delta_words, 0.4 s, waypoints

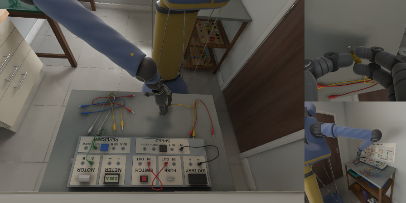R 141 753 428, 36 93 7, 20 -16 97, 0, tips 0 -15 159, 15 8 162, -15 7 157. Base. Camera 793, 7 86 51, 100 -8 0

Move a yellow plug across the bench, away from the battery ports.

R left 8 down 25 away 7 tipaway 0t500507495i500490495m500501501 B500500500
